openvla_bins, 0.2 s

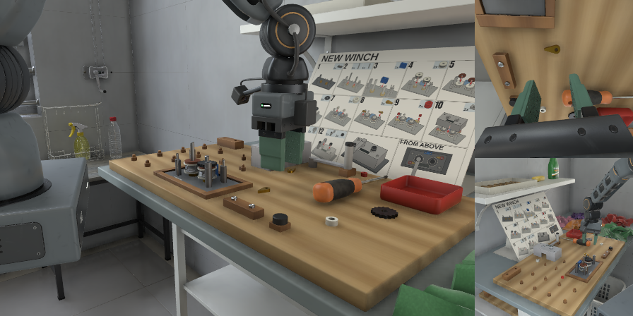R 70 0 563, 0 97 24, 62 -19 76, 44. Camera 219, 0 -97 -24

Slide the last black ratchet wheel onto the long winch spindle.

158 135 112 128 137 129 119
